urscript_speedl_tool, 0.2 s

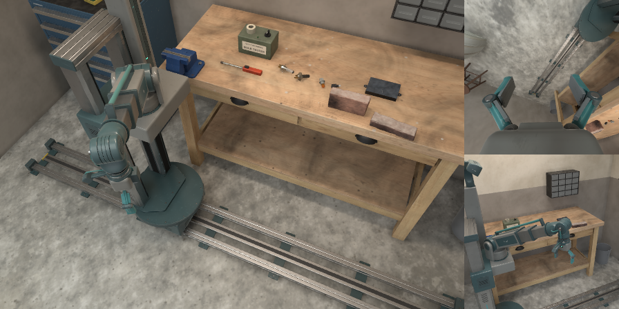R -345 982 590, 3 100 -2, -12 3 99, 96. Base. Camera 1291, -4 80 60, 100 5 0

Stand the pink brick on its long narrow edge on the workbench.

speedl(in_tool([-0.209, 0.109, 0.042, 0.06, -0.07, -0.56]), a=5)
rq_move(0)
set_base([0.000, 0.000, 0.00])
